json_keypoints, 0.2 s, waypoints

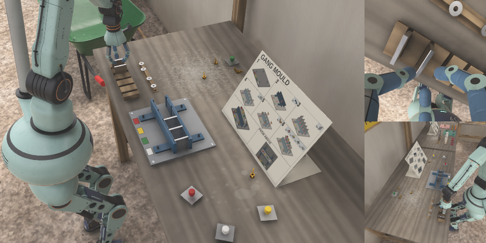R 298 226 103, 0 -1 -100, -11 -99 1, 30, tips 0 -23 147, 20 11 147, -20 12 146. Base. Camera -124 -1120 1076, 35 62 -70, 87 -49 0
{"arm": {"points": [297.9, 227.0, 223.1, 300.6, 250.5, 102.9, 295.0, 200.8, 103.4], "thumb": [0.0, -23.4, 146.8], "index": [19.6, 11.4, 146.8], "middle": [-19.8, 11.5, 146.4]}, "base": [0.0, 0.0, 0.000]}

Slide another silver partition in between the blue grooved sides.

{"arm": {"points": [298.1, 226.5, 220.3, 300.7, 250.7, 100.2, 295.1, 201.3, 100.4], "index": [19.6, 11.3, 146.9], "middle": [-19.1, 10.8, 145.6]}}
